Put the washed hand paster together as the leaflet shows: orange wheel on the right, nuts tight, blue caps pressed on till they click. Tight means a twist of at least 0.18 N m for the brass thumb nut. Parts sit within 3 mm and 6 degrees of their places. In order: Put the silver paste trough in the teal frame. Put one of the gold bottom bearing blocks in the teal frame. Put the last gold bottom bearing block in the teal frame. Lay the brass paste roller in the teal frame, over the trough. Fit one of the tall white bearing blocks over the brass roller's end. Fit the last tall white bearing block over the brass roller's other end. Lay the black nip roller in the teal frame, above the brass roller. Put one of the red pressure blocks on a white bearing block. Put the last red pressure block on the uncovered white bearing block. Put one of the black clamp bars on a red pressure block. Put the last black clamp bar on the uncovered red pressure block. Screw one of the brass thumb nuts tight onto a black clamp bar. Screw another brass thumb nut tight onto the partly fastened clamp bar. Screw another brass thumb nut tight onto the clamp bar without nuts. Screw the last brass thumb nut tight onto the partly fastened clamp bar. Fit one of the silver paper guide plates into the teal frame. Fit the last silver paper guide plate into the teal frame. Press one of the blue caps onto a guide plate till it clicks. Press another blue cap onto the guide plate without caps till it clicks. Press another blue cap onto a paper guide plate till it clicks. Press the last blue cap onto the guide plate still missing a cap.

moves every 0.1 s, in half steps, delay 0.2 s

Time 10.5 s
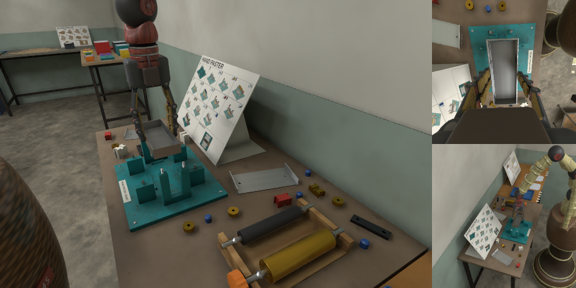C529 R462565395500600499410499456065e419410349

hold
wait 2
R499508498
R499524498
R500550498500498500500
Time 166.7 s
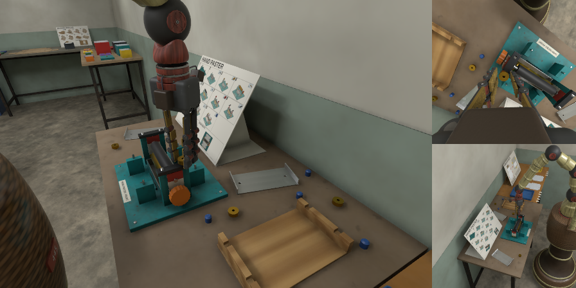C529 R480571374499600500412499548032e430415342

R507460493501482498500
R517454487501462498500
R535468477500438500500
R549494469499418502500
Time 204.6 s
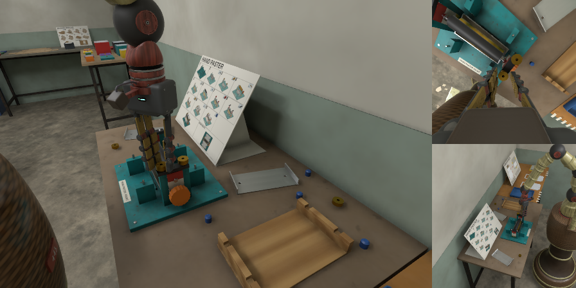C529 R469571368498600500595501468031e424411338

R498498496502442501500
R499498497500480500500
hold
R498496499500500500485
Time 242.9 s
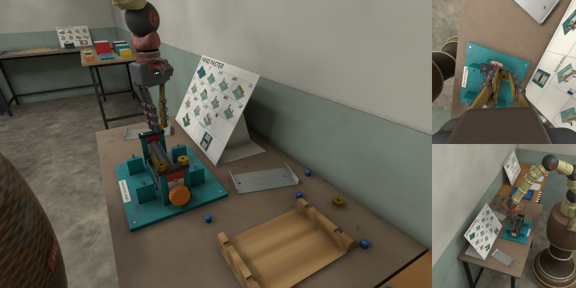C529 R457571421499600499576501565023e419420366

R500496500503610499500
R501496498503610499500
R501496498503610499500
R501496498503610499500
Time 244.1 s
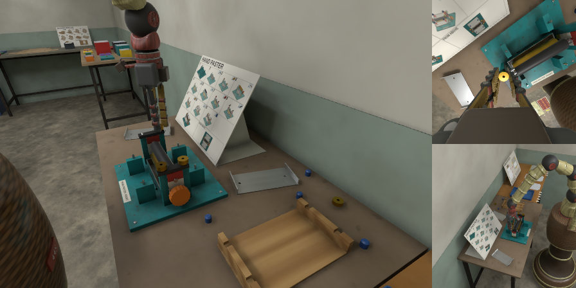C529 R456571421499600499482499402022e419420366

R499496497501610498500
R499496497501610498500
R499496497501610498500
R499496497501610498500
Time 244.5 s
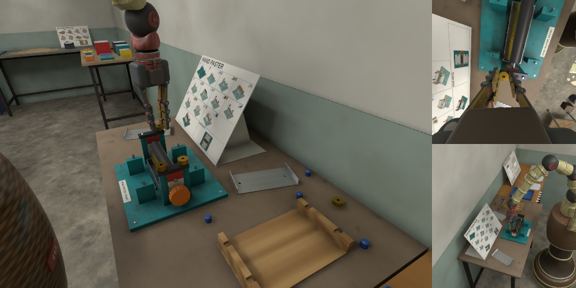C529 R456571421499600500416499446022e419420365

R498496499501602498510
R498496499501564498509
R499496497500524500500
hold
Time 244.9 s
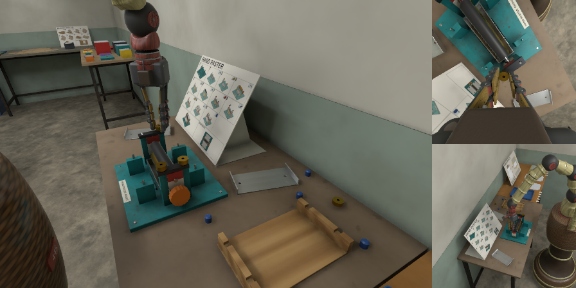C529 R456571421499600500403499524022e419420365

hold
hold
hold
hold
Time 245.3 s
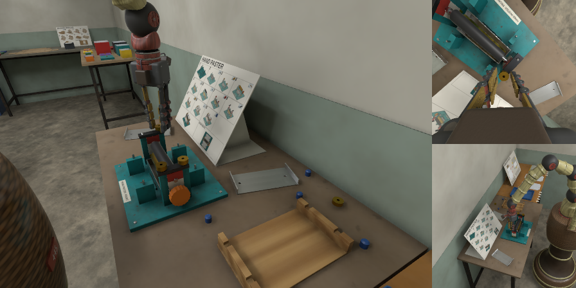C529 R456571421499600500406499534032e419420365

R499496497501458498500
R499496497501414498500
R499496497500400500500
R499496497500400500500
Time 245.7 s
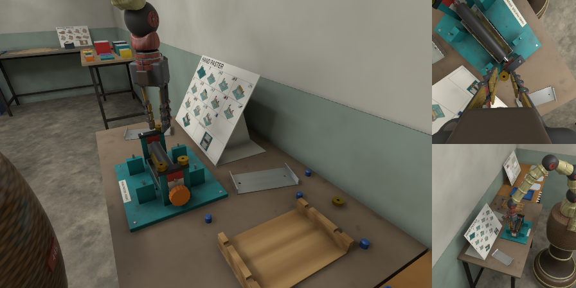C529 R456571421500600500401500513032e419420365

R499496497500398500500
R500496496500398500500
R499496497500398500500
R499498497500400500500
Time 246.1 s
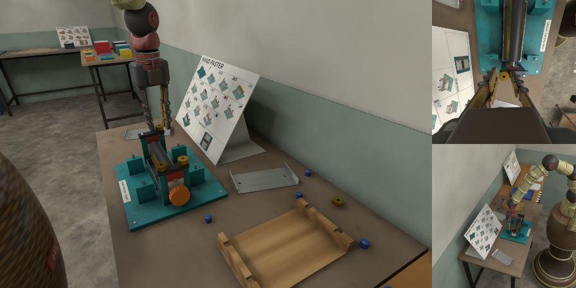C529 R456571421500600500419500441032e419420365

R499498497500400500500
R501496498500398500500
R501496498501398498500
R499496497501398498500
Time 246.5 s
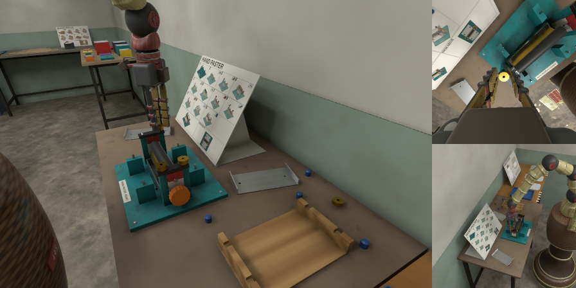C529 R457571421499600500482500402032e419420365

R499496497500398500500
R498496499498400499500
R500498500500400500500
R498498499500398500500
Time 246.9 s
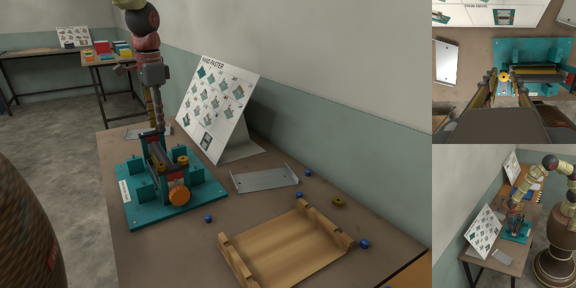C529 R457571421499600500555500417032e419420365

R499496497500398500500
R499496497501400498500
R498496499501400498500
R497496498500398500500
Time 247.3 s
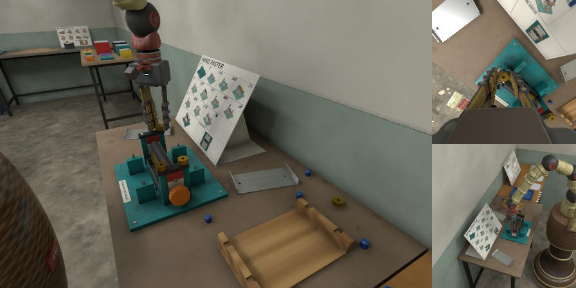C529 R457571422499600500598501478032e419420365

R498496499500398500500
R498496499500406500500
R499496497500442500500
R499496497501478498500
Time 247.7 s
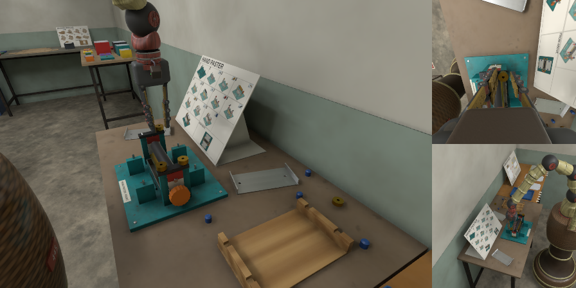C529 R457571422499600500586501551032e419420365

hold
R498498496500500500485
hold
R498496499500502500500
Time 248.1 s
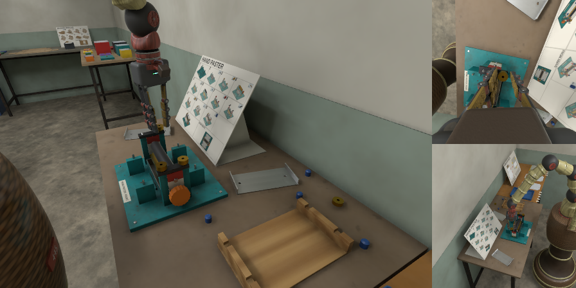C529 R457571422500600500576500565032e419420365

hold
R499496497
hold
hold
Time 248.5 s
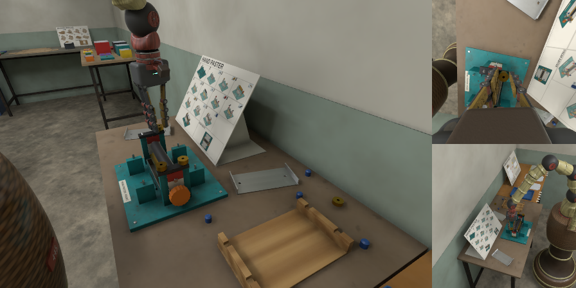C529 R456571422499600500576501565023e419420366

hold
R503496499501506498500
R503496499501540498500
R503496499500578500500
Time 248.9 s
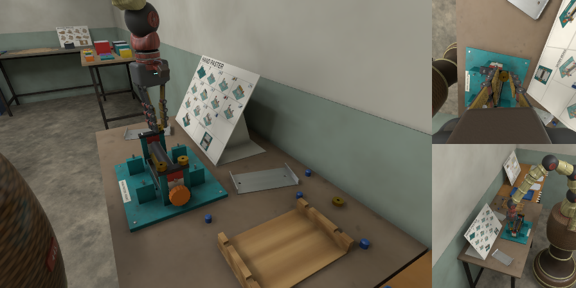C529 R456571422499600500577501564023e419420366

R503496499500596500500
R504496498501598498500
R504496498501598498500
R502496497500600500500
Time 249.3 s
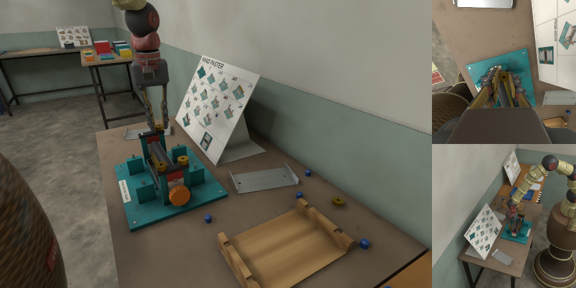C529 R456571422499600500599501514023e419420366

R502496497500600500500
R502496497501600498500
R500496496501600498500
R500496496500600500500
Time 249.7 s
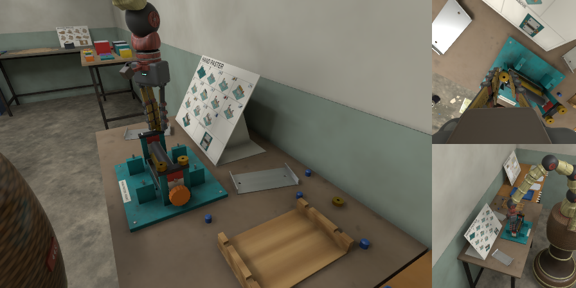C529 R457571422499600500583500444023e419420366

R500496496500600500500
R499496497500596500500
R499496497500588500500
R499496497501578498500
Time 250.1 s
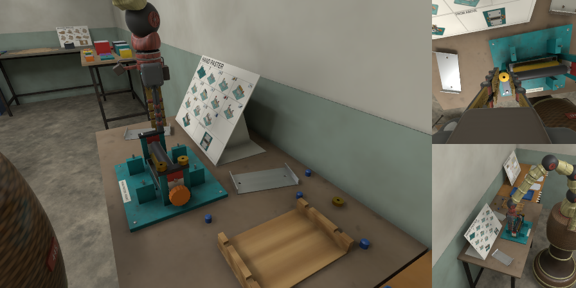C529 R457571421499600500523500403023e419420365

R498496496501572498500
R498496496500572500500
R498496496502572501500
R498496499502572501500
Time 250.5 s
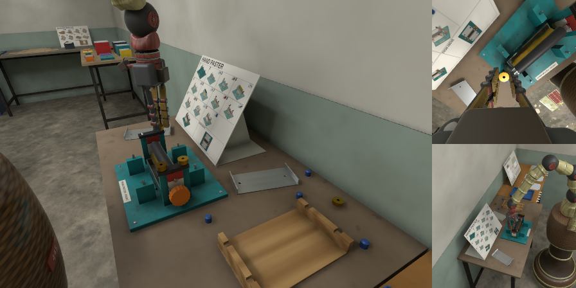C529 R457571421500600500467500406023e419420365

R498496499500572500504
R501496498500572500500
R499496497501572498500
R499496497501572498500
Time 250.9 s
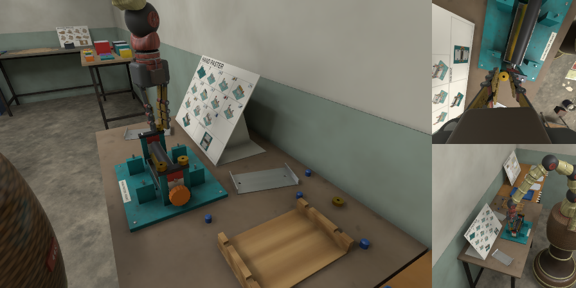C529 R456571421499600499423499436023e419420365

R499496494500572500500
R499496494500574500500
R498496496500574500500
R498496499501568498500
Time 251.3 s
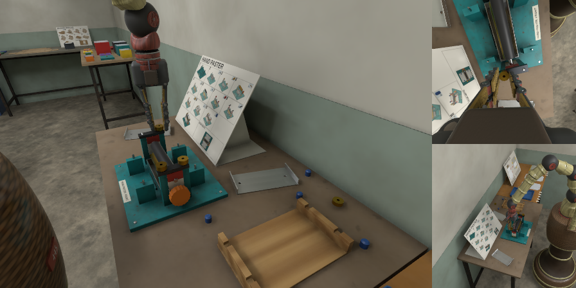C529 R456571421499600500401499483024e419420365

R498496499500544500500
R499496497
hold
hold
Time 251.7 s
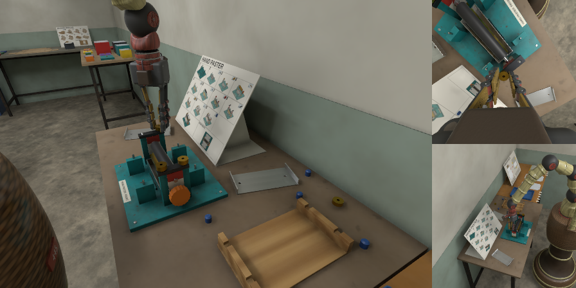C529 R456571422499600500403499522023e419420365

R499496497501500498510
R499496497501500498509
hold
hold
hold
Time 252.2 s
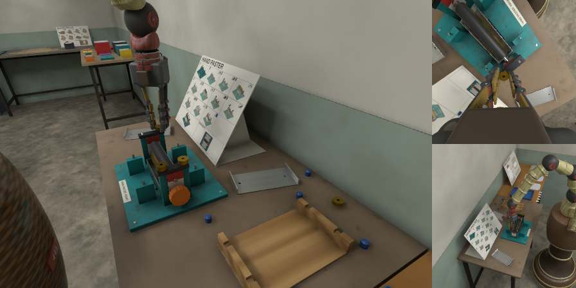C529 R456571422500600500403500523023e419420365

hold
hold
hold
hold
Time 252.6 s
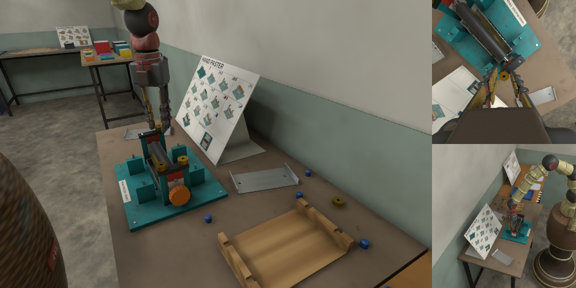C529 R456571422500600500403500523032e418420365

hold
R498484496
R503470495500498500508
R523462486500488500500
R546464474500476500500
R581476460500460500500
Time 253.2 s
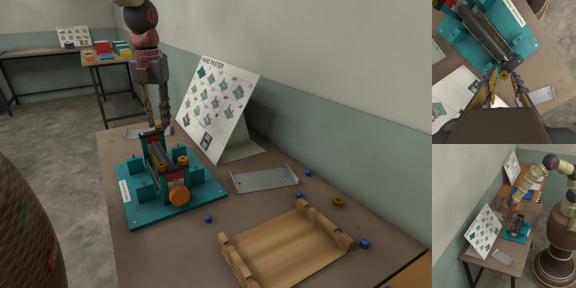C529 R457569421500600500402500522032e418419364

R606490450500446500500
R615502444498438499500
R615506444498434499500
R615508444498430499500
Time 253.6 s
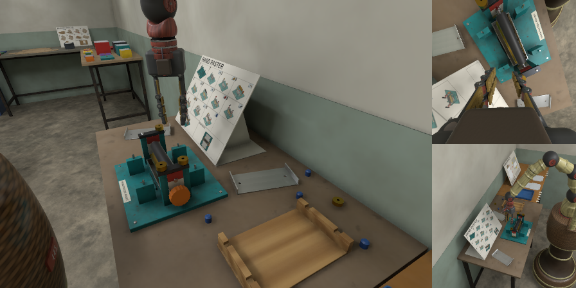C529 R473564414499600501400499494040e424418359

R616510442499426497500
R616512442499424497500
R614514441499424497500
R616516442499424497500
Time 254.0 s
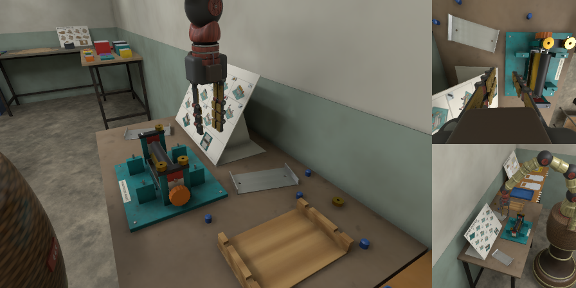C529 R498566402499600500417499445040e438423355

R615518444499424497500
R616520445499424497500
R615522444499424497500
R615526444499426497500
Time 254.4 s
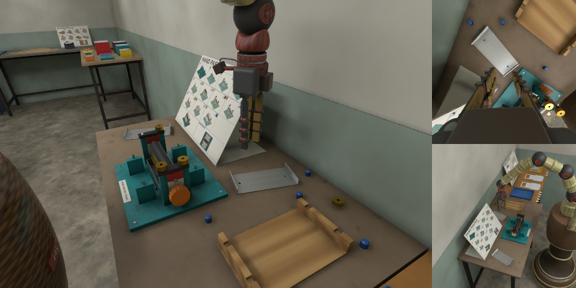C529 R523570390499600501460500409040e453432350

R612528444500430496500
R605530447500436496500
R597530454499442497500
R582532461499450497500
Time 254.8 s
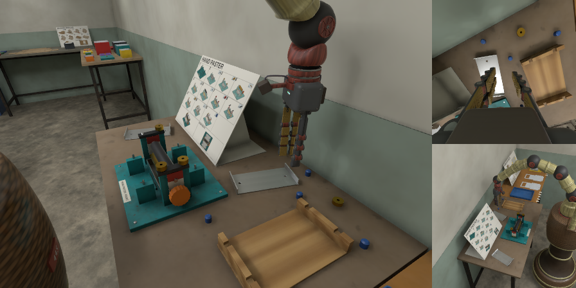C529 R548576378499600501513501401040e468445345

R568534466499460497500
R551534475499470497500
R534530483499476497500
R517524492500484496500
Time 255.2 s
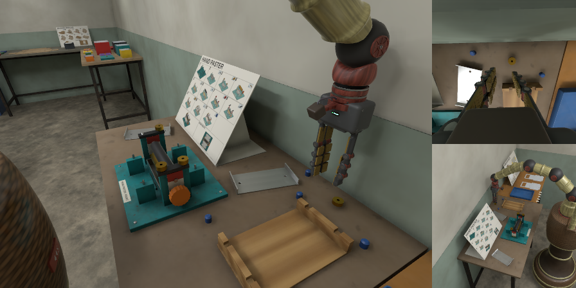C529 R567584369498600500549501413040e479460342

R505514496500492496500
R500504500
hold
R498498499500500500500
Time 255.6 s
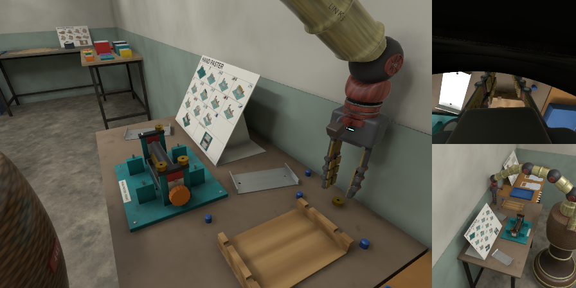C529 R572590366500600500560500420040e482467341

hold
hold
hold
hold
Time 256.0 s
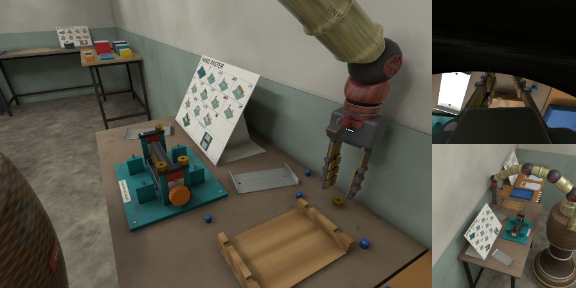C529 R572591366500600500560500420040e483468341

R496496500
hold
hold
R498494499
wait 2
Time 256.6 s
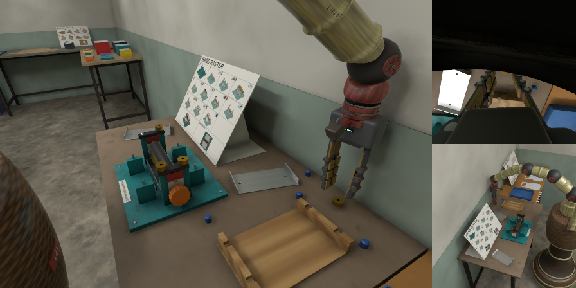C529 R572590366500600500560500420040e482468341

R499504497
R502514497
R504524498500502500500
R504530498
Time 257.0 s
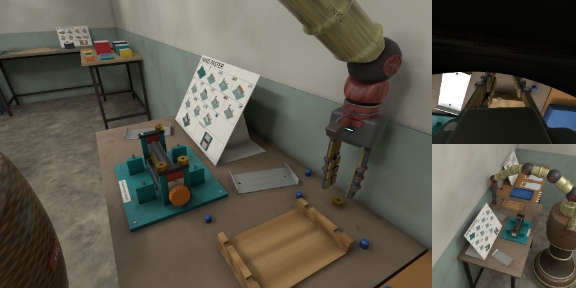C529 R572591366500600500560500420040e483468341

R499528497
R498522499
R497512498
R497506498
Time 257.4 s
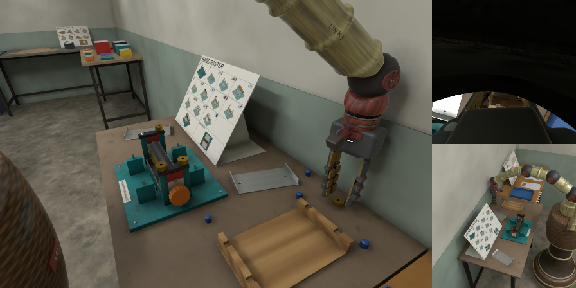C529 R573597366500600500559500420040e484473341

hold
R498500499
R498498499500500500474
hold
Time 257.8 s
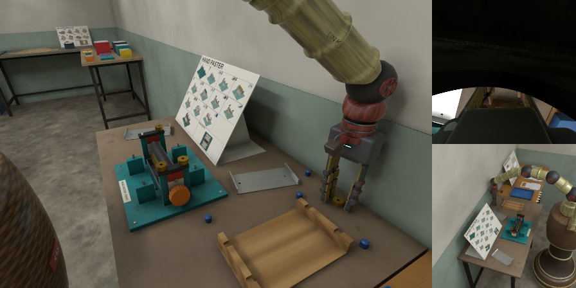C529 R573600366500600500559500420040e485475341

hold
hold
hold
hold
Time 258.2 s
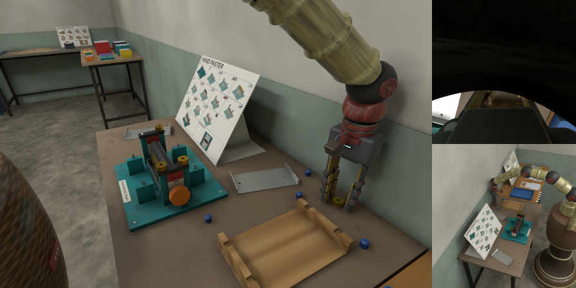C529 R573600366500600500559500420038e485475341

hold
hold
hold
hold
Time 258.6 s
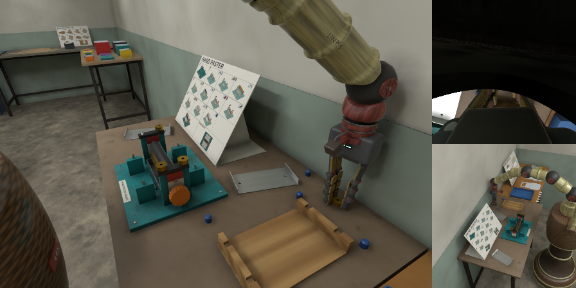C529 R573600366500600500559500420023e485475341

hold
hold
R497484498
R496468500500496500500
R482448506500484500500
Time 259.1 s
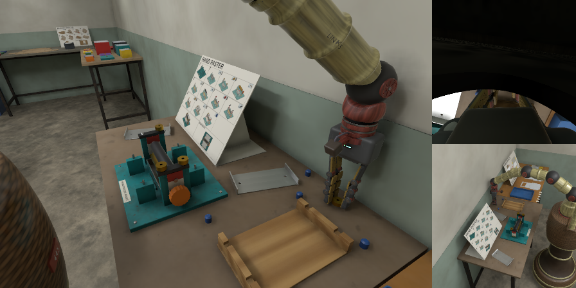C529 R573600366500600500559500420023e485475341

R464436513500468500500
R436434524500450500500
R412440535499438502500
R395450541499428502500
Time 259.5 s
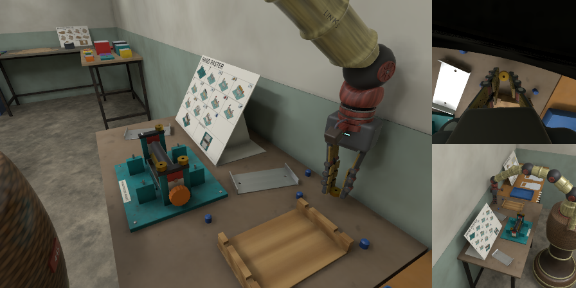C529 R569591368500600500569500428023e481466342

R387458543499420502500
R381462544499416502500
R381464544498414503500
R379468543500410504500
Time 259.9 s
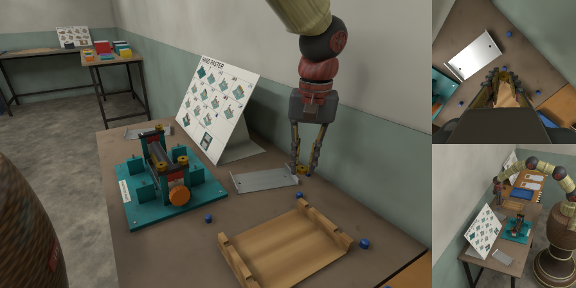C529 R548580376501600500596499472023e468446345

R381470542500408504500
R381472542501406503500
R379472543501406503500
R378472542499406502500
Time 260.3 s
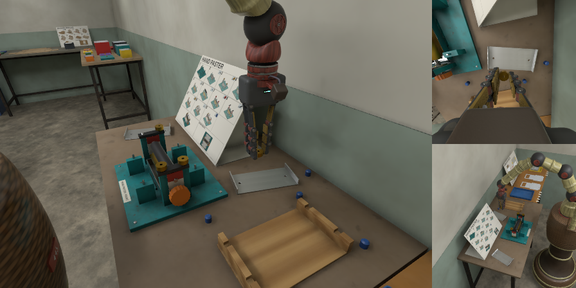C529 R523574386500600500593500537022e453432349

R379472540499406502500
R379476540501408503500
R381476542501410503500
R379478540501412503500
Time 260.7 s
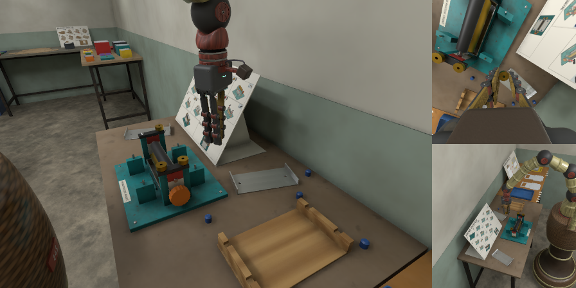C529 R497568396501600499546500589022e437422352

R381480542501416503500
R389484540501424503500
R397488538501432503500
R410496532500444504500
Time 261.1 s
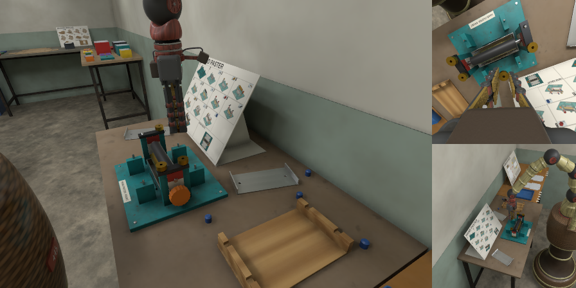C529 R471564406501600500483500599022e422415354

R423500526501454503500
R439508519501464503500
R455510517501472503500
R473512509502482501500
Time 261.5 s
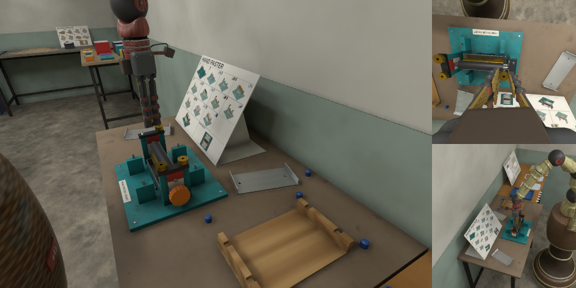C529 R451563413500600500443500582022e413413356

R488510504502492501500
R496504500
R499498497500498500500
hold
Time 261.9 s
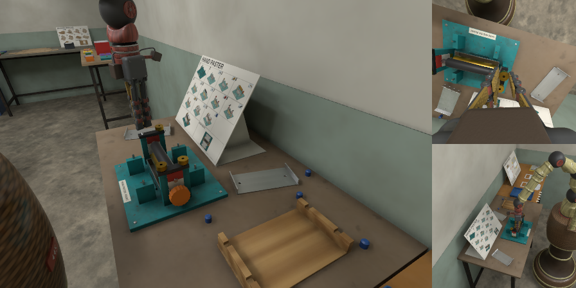C529 R445566416499600500431500573022e411414359

hold
R498498499
hold
hold
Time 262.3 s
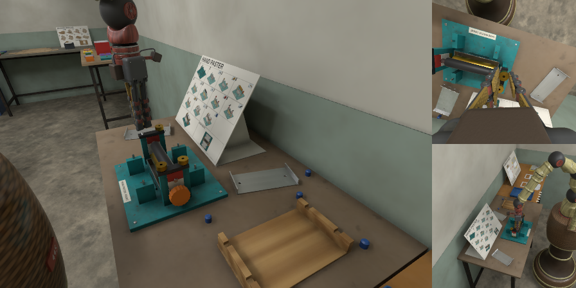C529 R445566416499600500431500572022e411414359

hold
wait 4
R500496496
hold
hold
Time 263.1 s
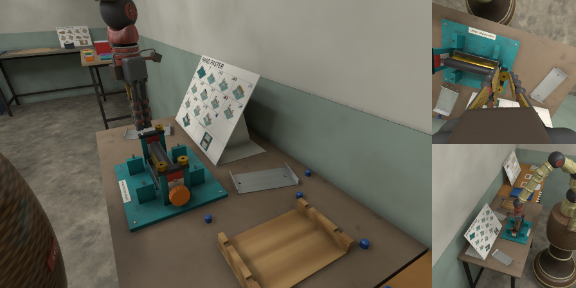C529 R445567416499600500431500572022e411414359

hold
R498502496
R498508496
R498510496501500498500
R499510497
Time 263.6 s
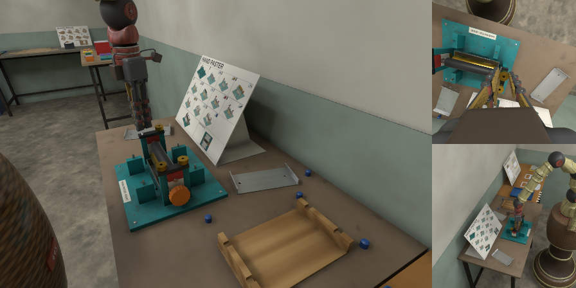C529 R445567416499600500431500572022e411415359

R498508496
R498504496502508501500
R499500497500546500500
R499500497500588500500
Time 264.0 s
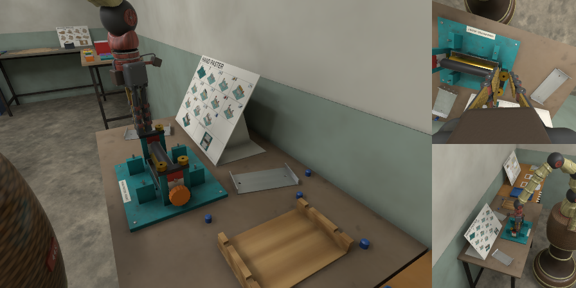C529 R445570416499600501431499572023e412416360

R499500497499606502500
R499500497499610502500
R501500498500612500500
R502500497500612500500
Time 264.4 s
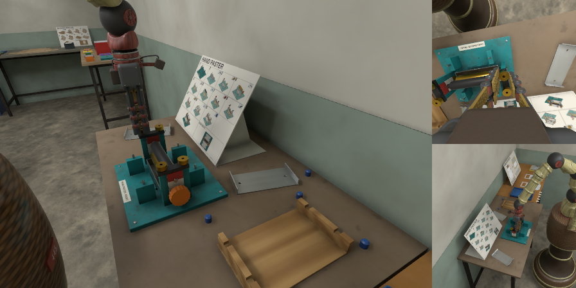C529 R445570416500600501477499597022e412416361

R502500497501610503500
R502500497501610503500
R502500497500612500500
R502500497500612500500
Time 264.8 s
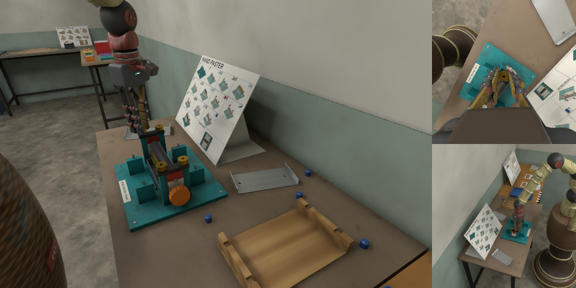C529 R445570416499600501556500583022e412416361

R502500497499610502500
R502500497499610502500
R503500495500612500500
R503500495500612500500
